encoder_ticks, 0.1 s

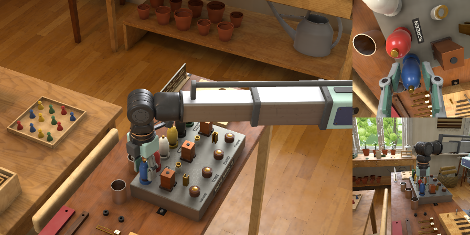R joints -31 92 157 158 0 -92 136, 715 395 90, 0 0 -100, -97 26 0, 40. Torso joints 637. Base. Camera 132 1300 1204, 36 -67 -65, -89 -46 -1
1699,3098,157,158,2049,997,3593,40,637,0,0,2048

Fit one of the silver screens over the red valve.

1699,3126,158,159,2049,969,3593,40,637,0,0,2048
